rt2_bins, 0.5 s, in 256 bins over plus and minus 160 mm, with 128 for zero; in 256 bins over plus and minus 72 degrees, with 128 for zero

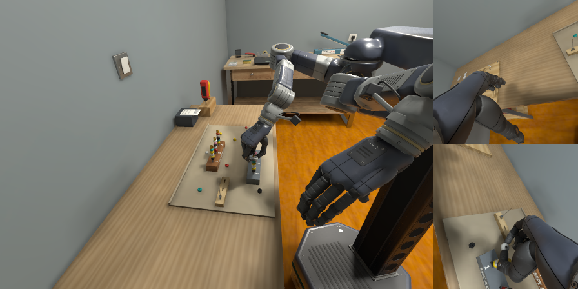R 477 -124 930, 0 0 -100, 95 32 0, 5, tips 18 32 106, 18 60 108, 6 43 70, -10 41 62, -21 40 56. L 442 230 1088, 0 0 -100, -100 0 0, 96, tips 15 12 123, 21 -106 124, 4 -106 125, -13 -107 122, -28 -104 102. Base. Camera 669 457 1402, -9 -83 -55, -98 15 -8

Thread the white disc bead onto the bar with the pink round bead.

0 107 62 123 128 128 128 247 128 128 128 128 128 128 128 128 128 128 128 128 128 128 128 128 128 128 128 128 128 0 128 128 128 128 128 128 128 128 128 128 128 128 128 128 128 128 128 128
